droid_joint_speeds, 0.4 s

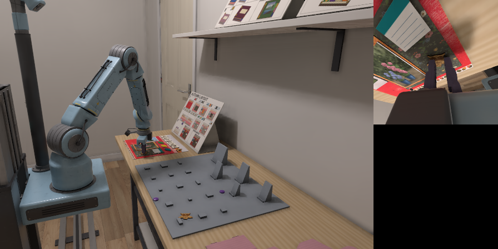R joints -30 39 11 120 -25 27 73, 404 272 24, -1 0 -100, -42 -91 1, 16. Torso joints 500. Base. Camera 114 -1023 541, 37 89 -28, 93 -38 0

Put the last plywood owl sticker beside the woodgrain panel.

[0.33, -0.30, 0.11, 0.24, 0.00, 0.08, -0.34, 0.74, 0.000, 0.000, 0.000, 0.000]
